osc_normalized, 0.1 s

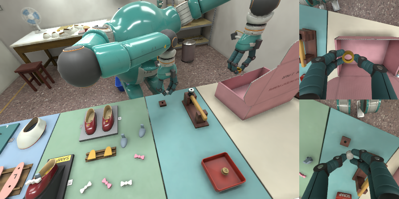R 344 -69 93, 0 -1 -100, -2 100 -1, 7, tips 0 -13 145, 12 13 147, -12 9 145. L 487 209 166, 1 0 -100, 26 97 0, 19, tips 0 18 145, 12 -19 146, -12 -18 146. Base. Camera 727 -362 507, -65 33 -69, 54 84 -10

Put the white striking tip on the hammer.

[0.071, 0.079, 0.077, 0.000, 0.000, 0.000, 1.00, 0.000, 0.007, -0.005, 0.000, 0.000, 0.000, 0.000, -0.007, 0.000, 0.000, 0.000, 0.000, 0.000, 0.000, 0.000, 0.94, 0.000, 0.000, 0.000, 0.000, 0.000, 0.000, 0.000, 0.000, 0.000, 0.000, 0.000, 0.000]
